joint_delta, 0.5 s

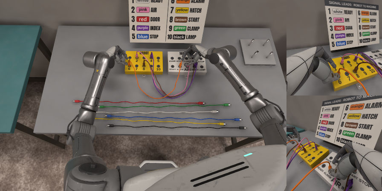R joints 38 29 -33 78 67 -50 18, 726 -105 94, -18 55 -81, 95 32 1, 9, tips 16 32 134, 17 69 135, 7 47 80, -11 43 71. L joints 26 24 -11 84 48 -60 26, 726 222 95, -2 -58 -82, -100 0 2, 10, tips 15 -32 135, 17 -69 136, 7 -47 80, -11 -43 71. Torso joints 891. Base. Camera 107 113 1040, 40 1 -92, 2 -100 0

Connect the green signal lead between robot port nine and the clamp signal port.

R491587474695324380670499t500500500i499501500m500500500r500500499 L501560466648386362581501t500500500i500500500m500500500r500500500 B500500500
